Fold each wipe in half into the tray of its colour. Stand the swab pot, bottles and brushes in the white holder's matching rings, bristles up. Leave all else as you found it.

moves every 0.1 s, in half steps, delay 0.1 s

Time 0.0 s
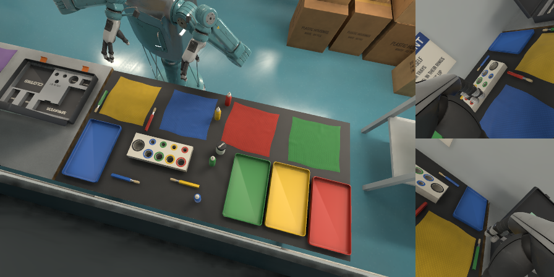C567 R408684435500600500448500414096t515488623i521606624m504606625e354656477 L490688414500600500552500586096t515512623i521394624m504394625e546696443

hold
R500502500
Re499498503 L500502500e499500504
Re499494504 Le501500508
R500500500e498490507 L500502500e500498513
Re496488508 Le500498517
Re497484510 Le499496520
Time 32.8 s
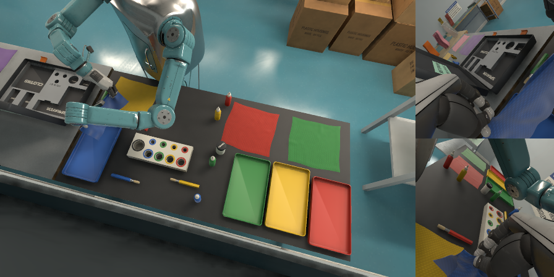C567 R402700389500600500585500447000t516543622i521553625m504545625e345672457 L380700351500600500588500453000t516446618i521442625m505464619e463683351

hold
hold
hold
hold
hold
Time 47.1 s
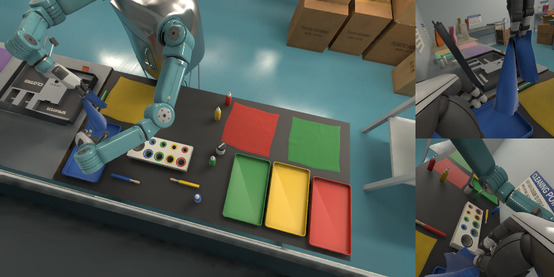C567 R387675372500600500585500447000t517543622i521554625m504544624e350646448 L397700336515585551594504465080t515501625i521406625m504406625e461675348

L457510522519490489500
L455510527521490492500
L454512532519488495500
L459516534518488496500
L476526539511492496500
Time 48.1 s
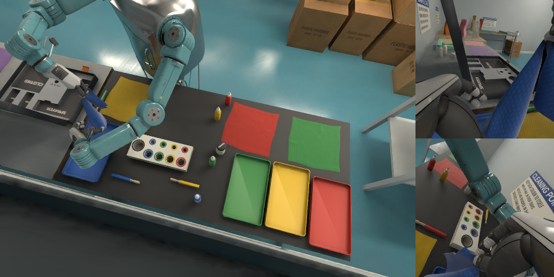C567 R387675372500600500585500447000t517543622i521554625m504544624e350646448 L383709352516567572598500478080t515501625i521406625m504406625e453683354

L504516516
L502512512
L501506508
hold
L500500500
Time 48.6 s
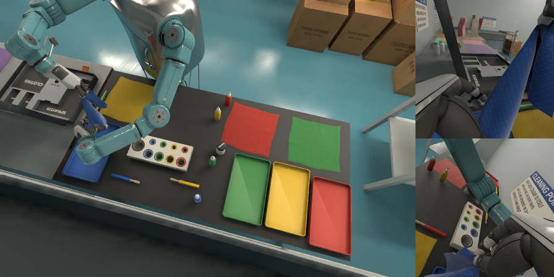C567 R387675372500600500585500447000t517543622i521554625m504544624e350646448 L384713357516567572598500478080t515501625i521406625m504406625e457687355

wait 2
Lt500496500i500506500m500505500
hold
Lt500496500i500506500m500505500
Lt500496500i500506500m500505500
Lt500496500i500506500m500505500
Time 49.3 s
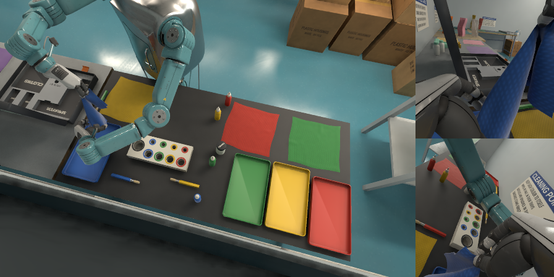C567 R387675372500600500585500447000t517543622i521554625m504544624e350646448 L384713357516567572598500478070t515497625i521412625m504411625e457687355

Lt500496500i500506500m500505500
Lt500496500i500505500m500505500
Lt500496500i500505500m500505500
Lt500496500i500505500m500505500
Lt500496500i500505500m500505500
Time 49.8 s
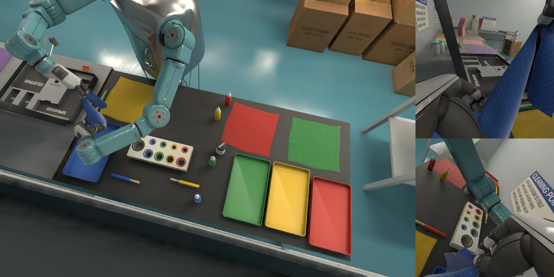C567 R387675372500600500585500447000t517543622i521554625m504544624e350646448 L384713357516567572598500478057t515491625i521420625m504418625e457687355

Lt500496500i500505500m500505500
Lt500496500i500505500m500505500
Lt500496500i500505500m500505500
Lt500495500i500504500m500504500
Lt500495500i500505500m500504500
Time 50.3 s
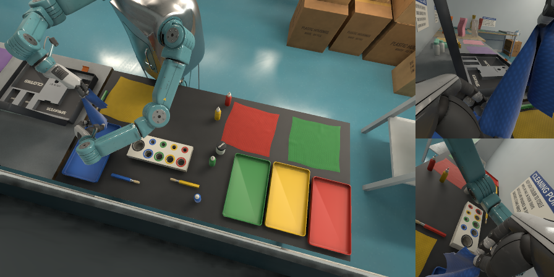C567 R387675372500600500585500447000t517543622i521554625m504544624e350646448 L384713357516567572598500478044t515486625i521428625m504426625e457687355

Lt500495500i500504500m500504500
Lt500495500i500505500m500504500
Lt500495500i500505500m500504500
Lt500495500i500505500m500504500
Lt500494500i500505500m500504500
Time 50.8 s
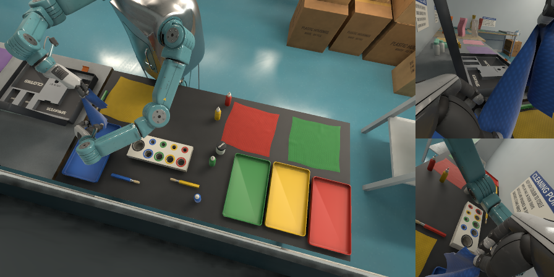C567 R387675372500600500585500447000t517543622i521554625m504544624e350646448 L384713357516567572598500478030t515478625i521435625m504432625e457687355

Lt500494500i500505500m500504500
Lt500494500i500505500m500504500
Lt500494500i500505500m500504500
Lt500495500i500505500m500504500
Lt500494500i500505500m500505500
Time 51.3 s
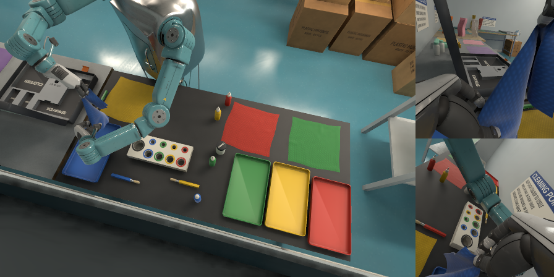C567 R387675372500600500585500447000t517543622i521554625m504544624e350646448 L384713357516567572598500478013t515469625i521443626m504439625e457687355

Lt500494500i500506500m500505500
Lt500494499i500506499m500505500
Lt500494499i500506498m500505500
Lt500494500m500505500
Lm500505500
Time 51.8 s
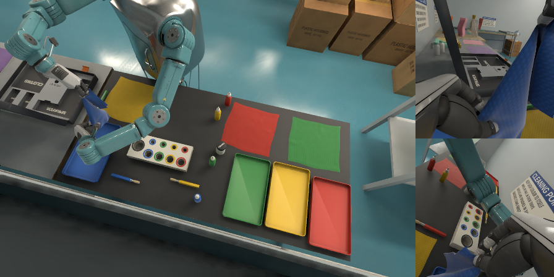C567 R387675372500600500585500447000t517543622i521554625m504544624e350646448 L384713357516567572598500478001t516463625i522449626m504445625e457687355

Lt500499499i499500500m500506499
Lm500506499
Lt500489497i499504498m500503498
Lt501482495i499509497m500502498
Lt502478493i499511495m500504497
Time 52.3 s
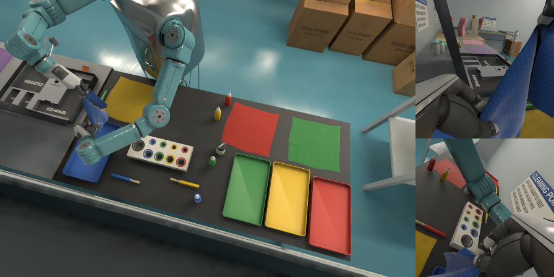C567 R387675372500600500585500447000t517543622i521554625m504544624e350646448 L384713357516567572598500478000t515463625i521448626m504449626e457687355

Li499512495
hold
Lm501506497
hold
hold
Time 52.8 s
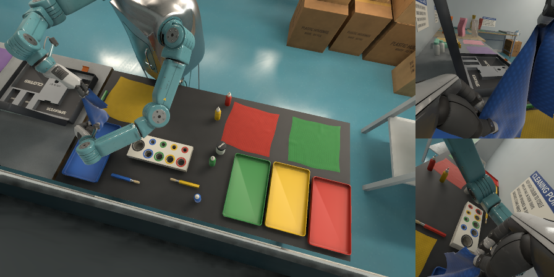C567 R387675372500600500585500447000t517543622i521554625m504544624e350646448 L384713357516567572598500478000t515462625i522448626m504448626e457687355

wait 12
R497504499 L496500495496498501500
R495506498499502503500 L491502488492498503500
R492510495 L489502483489498504500
R489514493499502504500 L484504478485498505500
R486518492499502504500 L479504471481498507500
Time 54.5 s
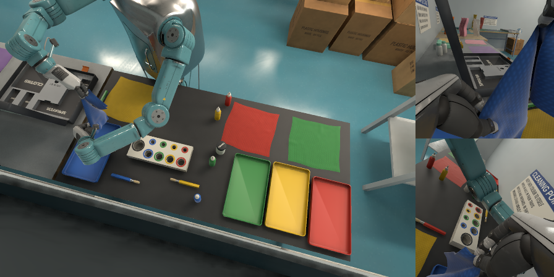C567 R386676371499600500584500446000t517543622i521554625m504544624e350647448 L382713354514571569598500479000t515462625i522448626m504448626e456686355

R483520494498502505500 L476502468477496508500
R482522492498502505500 L475502467476496509500
R482522492498502505500 L477502466476496509500
R484522491499502504500 L475500467476496509500
R482522492499502504500 L476498468476496509500
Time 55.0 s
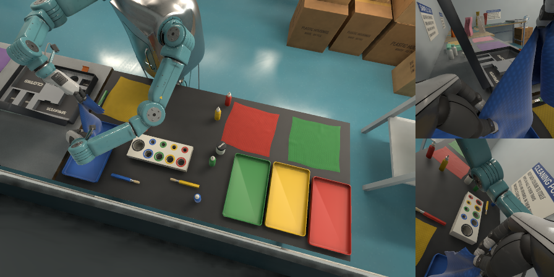C567 R381681369495600498583503445000t517543622i521554625m504544624e350649448 L376715346507583555598503482000t515462625i522448626m504448626e453682354

R482522492498502505500 L476498470476496509500
R482522492498502507500 L476498470476496509500
R482522492498502507500 L474496471476496511500
R484522491e502498499 L475496473476496511500
R482522492499502504500e500492500 L478496474476496509500
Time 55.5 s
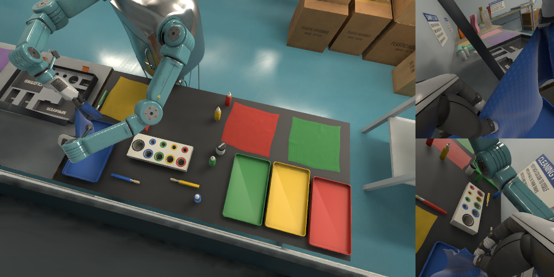C567 R377687367490599498582507443000t517543622i521554625m504544624e350651448 L369714337498594535598508484000t515462625i522448626m504448626e451680354

R482522492498502505500e499494498 L478494476476496509500
R481522490498502505500e501496497 L479494478476496509500
R481522490498502505500e502494499 L477492479476496509500
R482522492498502507500 L478492480476496509500
R482522492 L478490480476496509500
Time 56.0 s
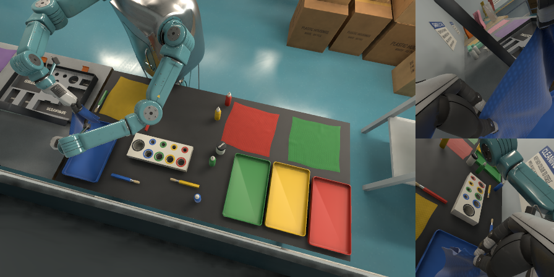C567 R372693364486599496581510442000t517543622i521554625m504544624e351649447 L363713329490599514598512485000t515462625i522448626m504448626e451679354

R484522491499502504500 L479492482476496509500
R482522492498502505500 L479492482476496509500
R482522492498502507500 L482490485476496509500
R482522492498504505500 L483490487476496509500
R486520492499502504500 L483492489479496508500
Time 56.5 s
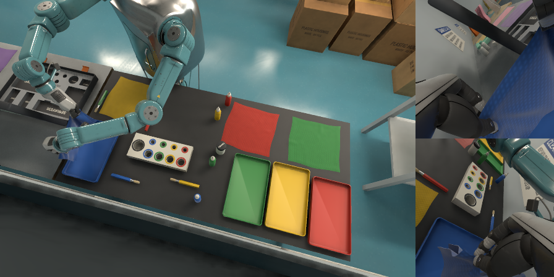C567 R366700361480598496579513440000t517544622i521554625m504544624e352652446 L357710324481598489597517486000t515462625i522448626m504448626e452680354

R487516494499502504500 L486494490483496506500
R490512495 L489494493487498505500
R492508496499500503500 L493496494491498505500
hold
L497498499498500501500
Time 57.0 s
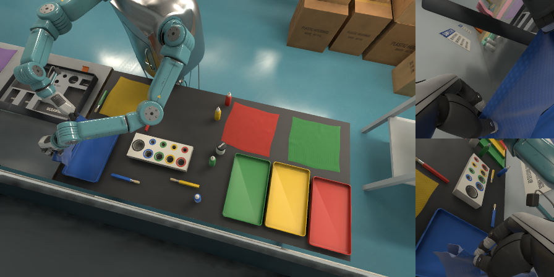C567 R363703360478597495578515439000t517544622i521554625m504544624e353653445 L354709321477594477597520486000t515462625i522448626m504448626e452681354

hold
L500500500
R500500500
hold
hold
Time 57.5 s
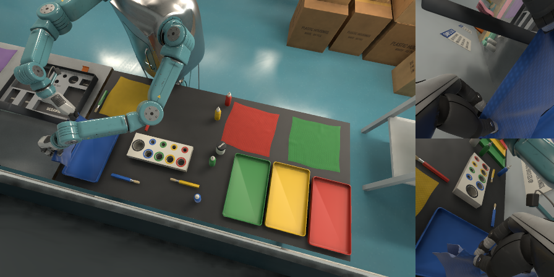C567 R363703360477597495578515439000t517544622i521554625m504544624e353653445 L353709321477594476597520485000t515462625i522448626m504448626e452681354

hold
hold
hold
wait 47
R496500501 L496500501
R492502503501498502500 L491500503
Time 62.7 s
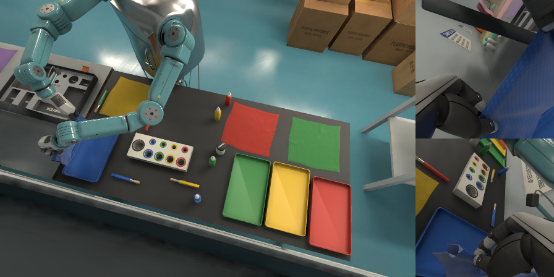C567 R363703360477597495578515439000t517544622i521554625m504544624e353653445 L353709321477594476597520486000t515462625i522448626m504448626e452681354

R488504507501494502500 L485502505
R484504508501492504500 L481502507
R477504508503490503500 L478502510
R474504510504488505500 L474502511
R474506511502488506500 L472502510
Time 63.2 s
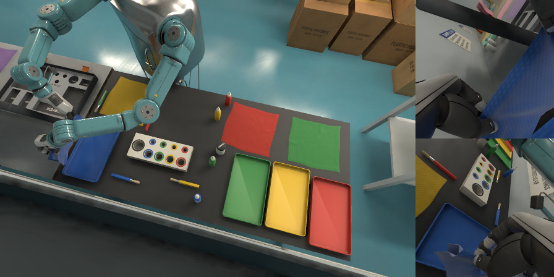C567 R359704362475597495581518444000t517544622i521554625m504544624e353653446 L349709323477594476597520486000t515462625i522448626m504448626e448680355

R473506512502490506500 L472504510
R476514509501492504500 L476512509
R481522507 L481520507
R491528503501498502500 L490528502
R496530501 L496530501
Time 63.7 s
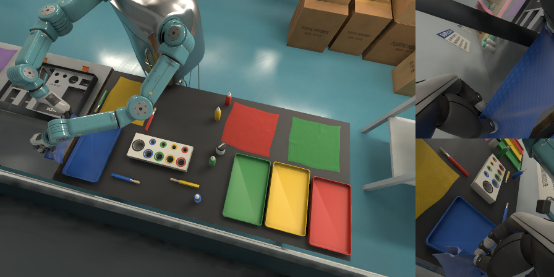C567 R353708364473596494584521450000t517544622i521554625m504544624e353655446 L343712325477594476597520485000t515462625i522448626m504448626e442679359

R508528497500500500500 L506528500
R517526494 L516524496
R523522494499500496500 L521520492
R528518494500500494500 L523518494
R530516493500500494500 L523516494
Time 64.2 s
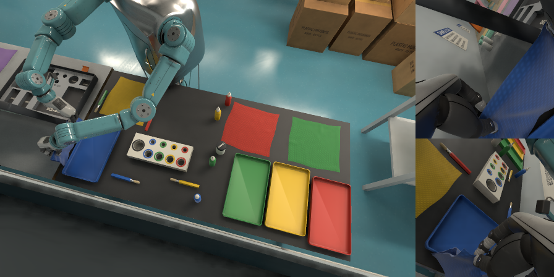C567 R357715363475597494585519450000t517544622i521554625m504544624e355660445 L346719324477594476597520486000t515462625i522448626m504448626e445683359

R529518492499500496500e507504495 L525516493
R527518492498500494500 L525516493501500502500e530512489
R525518493498502494500 L525518493502500506500e533514492
R528520494498502494500 L525520493503500508500
R528520494498502494500 L525518493503500508500
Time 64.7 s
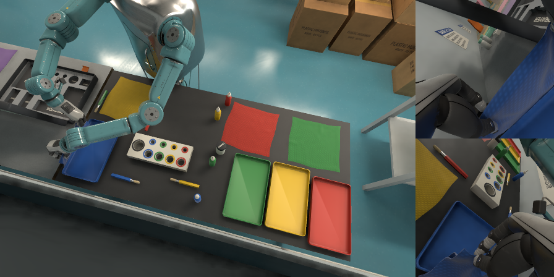C567 R364719361479597493585515449000t517544622i521554625m504544624e356661444 L352723322474594477596523486000t515462625i522448626m504448626e451686357

R528520494497502492500 L525518493501500508500
R527520492497502492500 L526520495501500508500
R527520492498502494500 L526518495503500508500
R525520493498502494500 L525518493503500508500
R525520493498502494500 L525518493503500508500
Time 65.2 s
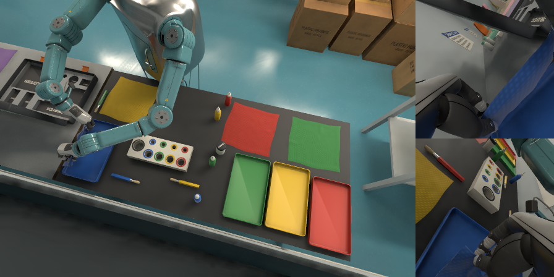C567 R371725359484598492585509447000t517544622i521554625m504544624e358665444 L359728321468592478594530486000t515462625i522448626m504448626e460692357

R526520495498502494500 L525518493503500508500
R528520494498502494500 L527516492501500508500
R529520492497502497500 L528516494501500508500
R529520492497500497500 L529516492502500506500
R527518492497500497500 L527516492502500506500
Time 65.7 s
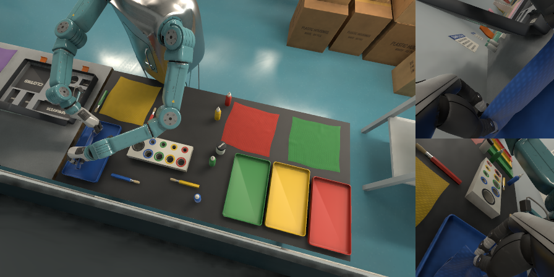C567 R379731357489599489584504446000t517544622i521554625m504544624e362670443 L366733319461590480592537487000t515462625i522448626m504448626e469696358

R526518495497502497500 L527516492502500506500
R528518494497502497500 L528518494502500506500
R528518494497502497500 L528516494502500506500
R527518492497502497500 L527516492502500506500
R523518494497502497500 L525514493500500506500
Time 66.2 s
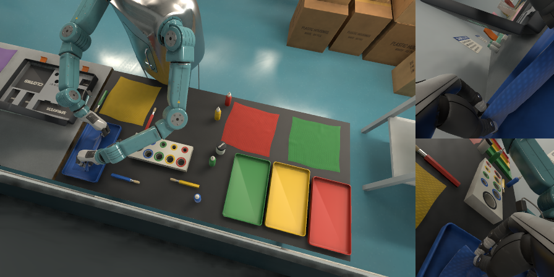C567 R386735356491599487583500445000t517543622i521554625m504544624e364673442 L372736317457588481590541488000t515462625i522448626m504448626e474699359

R521514494 L521512494
R516510496499500498500 L516508496501500504500
R510506498499500498500 L509506497
R504504499 L504504499
hold
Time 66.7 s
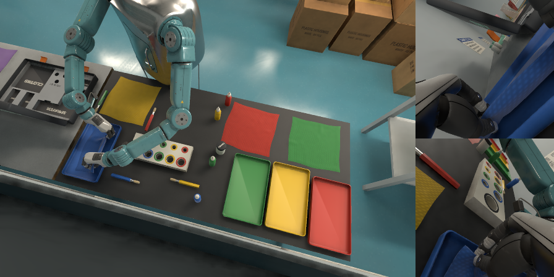C567 R390738355493599486583498444000t517543622i521554625m504544624e367676442 L377739316454587482589545488000t515461625i522448626m504448626e478701360

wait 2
Rt503528484i498477488m501492494 Lt501483494i498509496m500504497
Rt500510495i499492496m500505499 Lt500496497i499498499m500495499
Rt498488502i500510500m500519501 Lt500510499i500485500m500486499
Rt498480503i500516500m500523501 Lt500516500i500482500m500485500
Rt498476503i500517500m500521501 Lt500517500m500486500
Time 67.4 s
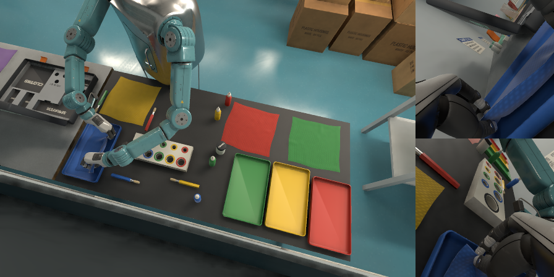C567 R390738355493599486583498444002t516540622i521558625m504555624e367676441 L377739316454587482589545488010t515464624i521440626m504439625e478701360

Rt499487501i500510500 Lt500509500i500493500m500493500
Rt500496500i500503500m500504500 Li500499500
hold
R503496501i500501501 L503496501
R503488501 L505488502501500497500
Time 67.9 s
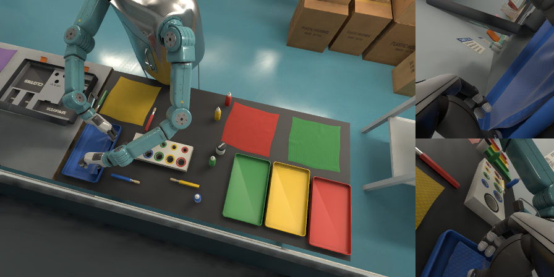C567 R390738355493599486583498444032t515523624i521570625m504571625e367676442 L377739316454587482589545488032t515477624i521430626m504429625e478701360

R501478502i500502501 L506478504500502494500
R501468502i500500501 L508466505501502491500
R502458506t500494500i500505500m500506500e475474503 L509454507502502489500t500505500i500494500m500495500
R503448509501498497500t500489500i500510499m500511500 L512444509503504484500t500511500i500489500m500489500
R503444514505496496500t500487500i500512499m500513500 L509438512501510480500t500513500i500487500m500487500
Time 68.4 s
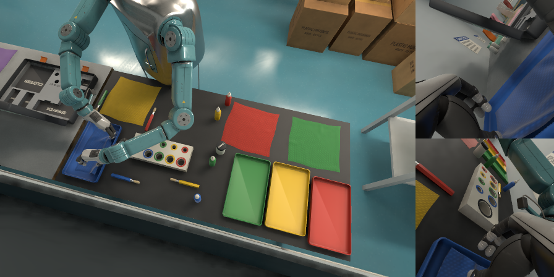C567 R391730355493599486583498444038t515520624i521574626m504574625e363672442 L379730318460590483592538487038t515479624i521427626m504427625e481697357

R504444518507494495500 L505440513504512475500
R502448518505494496500 L502446512503514473500m500496500
R502456518505494496500 L500454511504512475500
R501466515505494496500 L499464509504510482500
R503474509505496496500 L500474506502506487500
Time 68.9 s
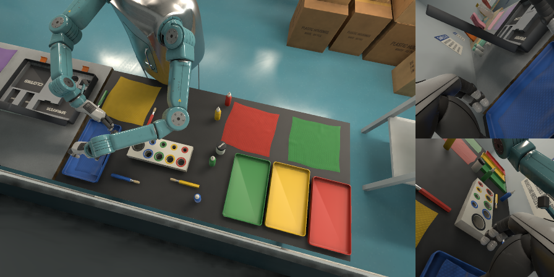C567 R392717360497599490586498448060t515509624i521584625m504584625e357666444 L380717321479597489596518478060t515491624i521416626m504416625e477687350

R502484506 L501482502501504491500
hold
hold
R500500500
hold
B499499501
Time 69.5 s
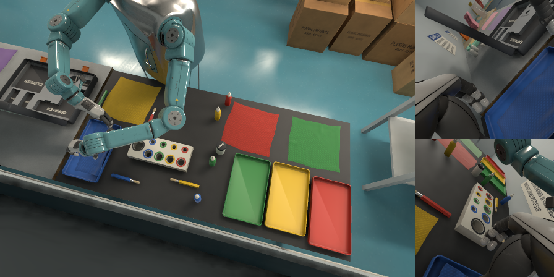C567 R392714361498600492586497449060t515509624i521584625m504585625e357664444 L381714321484598490596514476060t515491624i521416626m504416625e473683349

B495494505
B488484514
L499498504 B481473525
B475463533
B470456539
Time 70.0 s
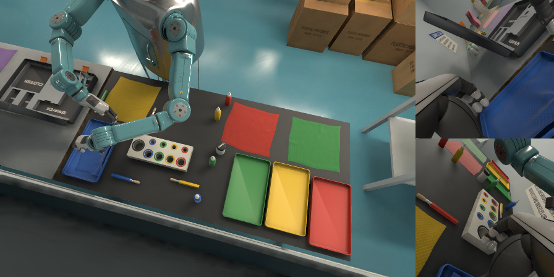C567 R397714368499600492589497454060t515509624i521584625m504585625e357664448 L388714328484598489597514481060t515491624i521416626m504416625e478683358

B467451543
B466450544
B468453542
B471458538
B476465532
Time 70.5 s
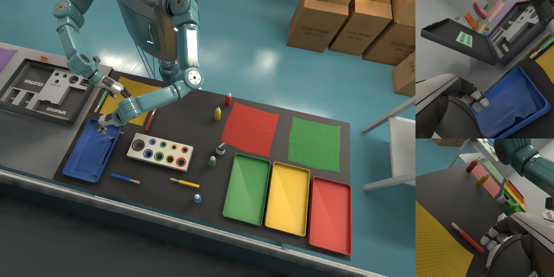C567 R409713392500600491595497469060t515509624i521584625m504585625e356664464 L406713351486598486599514497060t515491624i521416626m504416625e490683394

B482474523
B490485513
hold
hold
hold
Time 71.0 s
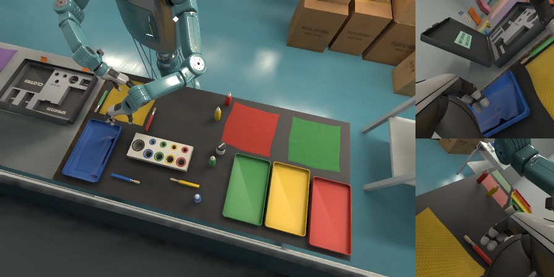C567 R412714401500600491597497475060t515509624i521584625m504585625e355664471 L412714360487598486599514503060t515491624i521416626m504416625e493683412

hold
hold
hold
hold
R500508513t500496500i500504500m500504500 L493508511501504497500t500504500i500496500m500496500
R501516527502502499500t500495500i500505500m500505500 L488516526503510497500t500505500i500495500m500495500
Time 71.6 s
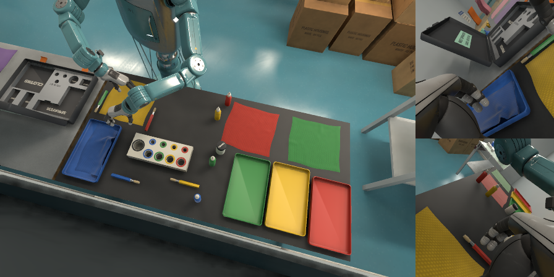C567 R412714401501600491597497475060t515509624i521584625m504585625e354664472 L412714360487598486599514503060t515491624i521416626m504416625e493683412

R499528543504504501500 L478526540504516494500
R500534553506504500500 L475534549505518492500
R500538558i500501500 L473538555507520491500
R500540559506502500500 L472538557507522491500
R500538559506504500500 L471538555507522491500
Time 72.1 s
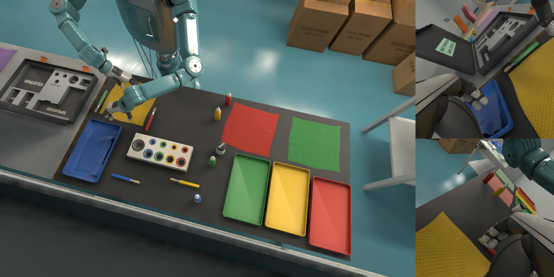C567 R412722414500600495596498472069t515505624i521589625m504589625e344669477 L406722372492599492599507488069t515495624i521411626m504411625e488687413

R502538559506504500500e468510522 L471538555507520491500
R501536555504504501500 L474536550507518491500
R500536547504502501500 L476534545505516492500
R500538536504502499500 L481536537504514494500
R500542523504502499500 L488540526503510497500
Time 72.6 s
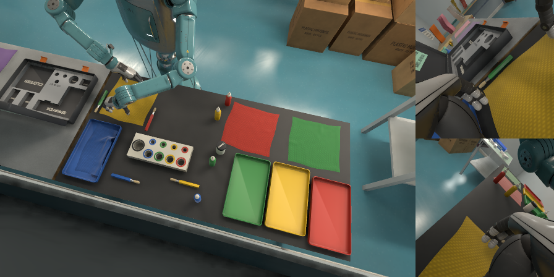C567 R412731427500600499595500469070t515504624i521589625m504589625e338672482 L400731384498600498596501473069t515495624i521411626m504411625e482689414

R500540511 L494540513
R501536504 L497538503
R500530500 L500532500500500500500
R500526500 L500526500
R500520500 L500520500
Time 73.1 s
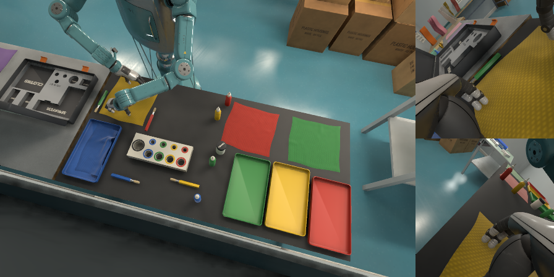C567 R412741430500600500595500468070t515504624i521589625m504589625e338678484 L398740388500600500595500468069t515495624i521411626m504411625e479693416

R500514500 L500514500
L500508500
R500504500m500500501
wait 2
Rt500506500i500494500m500495500 Lt500494500i500503499m500505500
hold
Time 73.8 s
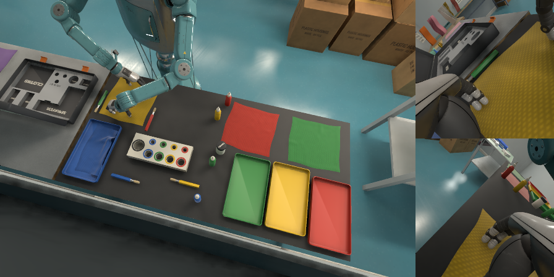C567 R412743430501600500595499468070t515504624i521589625m504589625e339679484 L398743388499600500595501468069t515496624i521411626m504411625e479694417

Li500504500
Rt500506500i500495500m500495500 Lt500494500i500506500m500505500
Ri500495500m500495500 Li500506500
Rt500506500i500495500 Lt500494500i500505500
Ri500495500m500495500 Lt500495500i500505500m500505500
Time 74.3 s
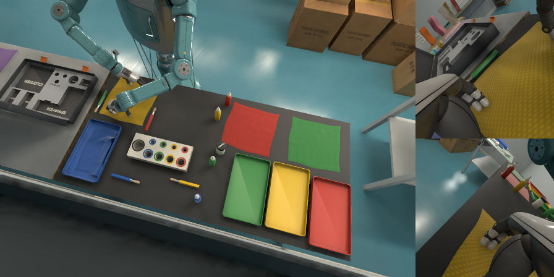C567 R412743430501600500595499468060t515508624i521580625m504586625e339679484 L397743388499600500595501468060t515491624i521419625m504414625e479694417

Rt500506500i500495500m500495500 Lt500495500i500505500
Ri500495500m500495500 Lt500495500i500505500m500505500
Rt500505500i500495500m500495500 Lt500495500i500505500m500505500
Rt500505500i500495500m500495500 Li500505500m500505500
Rt500505500i500495500m500495500 Lt500495500i500505500m500505500
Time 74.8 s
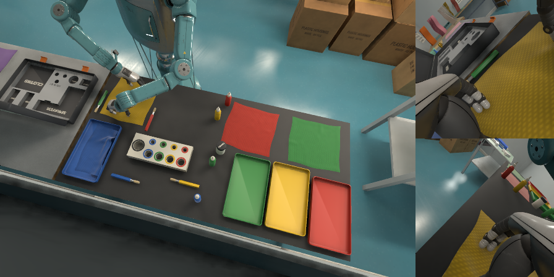C567 R412743430501600500595499468052t515511624i521575626m504582625e339679484 L397743388499600500595501468052t515487624i521422625m504418625e479694417

Rt500505500i500494500m500495500 Lm500505500
Rt500505500m500495500 Lt500496500i500501500m500505500
Rt500505500i500498499m500495500 Lt500496500m500505500
Rt500505500m500495500 Lt500495500m500505500
Rt500505500m500495500 Lm500505500
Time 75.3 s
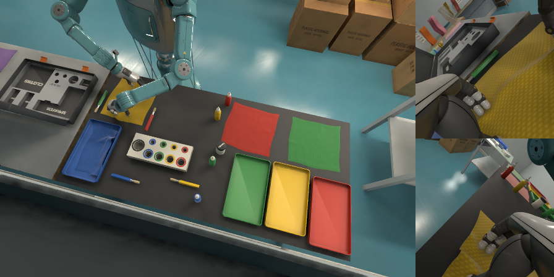C567 R412743430501600500595499468043t515515624i521572625m504574625e339679484 L397743388499600500595501468047t515485624i521422626m504424625e479694417

Rt500505500m500495500 Lt500495500m500505500
Rt500505500i500501500m500495500 Lt500495500m500501500
Rt500506500m500495500 Lt500495500
Rt500502500m500495500 L504506499501500497500t500495500
Rm500494500 Lt500495500
